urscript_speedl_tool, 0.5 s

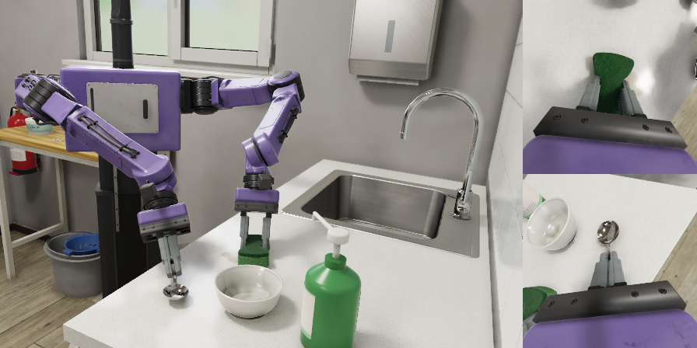R -145 411 714, 31 67 -67, -95 17 -27, 5. L 7 413 835, -2 90 -43, -100 1 5, 35. Camera 1348, 2 29 96, 100 -5 0

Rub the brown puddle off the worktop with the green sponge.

speedl(in_tool([0.000, 0.000, 0.000, 0.00, 0.00, 0.00]), a=5) # right
rq_move(254) # right
speedl(in_tool([0.034, 0.062, -0.018, 0.00, 0.00, 0.00]), a=5) # left
rq_move(164) # left
